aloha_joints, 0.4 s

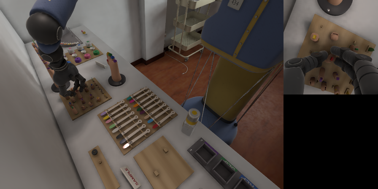R joints 110 24 -132 82 -69 15 -64, 892 -293 833, -1 -21 -98, -89 -44 10, 9, tips 0 -18 177, 15 8 177, -15 18 179. Torso joints 615. Base. Camera 853 332 1365, -32 -58 -75, -85 53 -5
[1.913, 0.427, -2.305, 1.426, -1.211, 0.269, -1.110, 0.06, 0.000, -0.018, 0.177, 0.015, 0.008, 0.177, -0.015, 0.018, 0.179, 0.615, 0.000, 0.000, 0.000]

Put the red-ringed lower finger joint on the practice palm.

[1.918, 0.427, -2.303, 1.426, -1.217, 0.273, -1.112, 0.00, 0.000, -0.014, 0.175, 0.015, 0.008, 0.177, -0.015, 0.013, 0.177, 0.615, 0.000, 0.000, 0.000]
